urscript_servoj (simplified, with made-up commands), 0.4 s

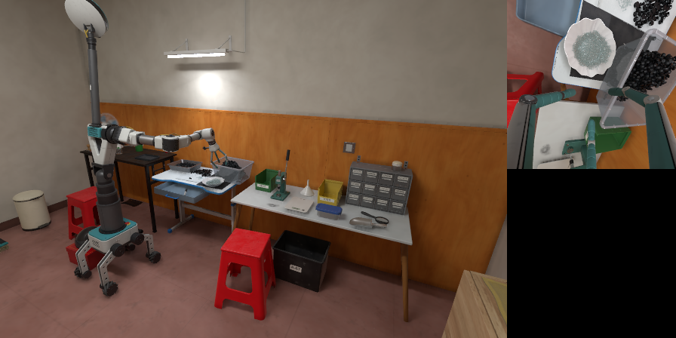R joints 67 84 -61 97 76 -69 26, 604 -626 295, 38 -8 -92, 91 -18 38, 76, tips 0 -43 200, 39 23 200, -39 22 200. Torso joints 260. Base. Camera -1043 -1823 933, 83 45 -32, 48 -88 1
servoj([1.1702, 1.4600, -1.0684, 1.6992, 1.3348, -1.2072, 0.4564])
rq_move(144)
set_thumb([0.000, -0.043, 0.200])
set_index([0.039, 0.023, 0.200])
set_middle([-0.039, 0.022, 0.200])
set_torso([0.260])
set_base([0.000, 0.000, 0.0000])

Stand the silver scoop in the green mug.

servoj([1.1644, 1.4626, -1.0706, 1.7032, 1.3218, -1.1935, 0.4838])
rq_move(193)
set_thumb([0.000, -0.029, 0.200])
set_index([0.023, 0.013, 0.200])
set_middle([-0.023, 0.013, 0.200])
